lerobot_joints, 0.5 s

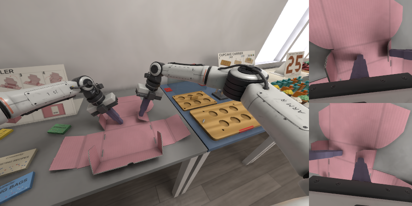R joints 96 24 -100 64 116 -72 37, 585 -81 47, 0 37 -93, -3 -93 -37, 0. L joints 95 17 -105 59 -60 67 -146, 588 38 17, -1 -38 -93, -2 -92 38, 0. Torso joints 296. Base. Camera 152 -26 440, 77 -24 -60, -29 -96 0
{"right_j1.pos": 95.8, "right_j2.pos": 24.2, "right_j3.pos": -99.9, "right_j4.pos": 64.1, "right_j5.pos": 115.6, "right_j6.pos": -72.1, "right_j7.pos": 37.3, "right_grip.pos": 0, "left_j1.pos": 94.8, "left_j2.pos": 16.8, "left_j3.pos": -105.3, "left_j4.pos": 58.6, "left_j5.pos": -60.0, "left_j6.pos": 67.4, "left_j7.pos": -146.3, "left_grip.pos": 0, "t1.pos": 295.7, "forward.pos": 0.0, "left.pos": 0.0, "turn_left.pos": 0.0}

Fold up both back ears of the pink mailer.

{"right_j1.pos": 96.4, "right_j2.pos": 21.6, "right_j3.pos": -101.2, "right_j4.pos": 62.1, "right_j5.pos": 114.7, "right_j6.pos": -73.6, "right_j7.pos": 38.0, "right_grip.pos": 0, "left_j1.pos": 95.2, "left_j2.pos": 16.4, "left_j3.pos": -107.1, "left_j4.pos": 58.2, "left_j5.pos": -58.7, "left_j6.pos": 66.6, "left_j7.pos": -146.8, "left_grip.pos": 0, "t1.pos": 294.7, "forward.pos": 0.0, "left.pos": 0.0, "turn_left.pos": 0.0}
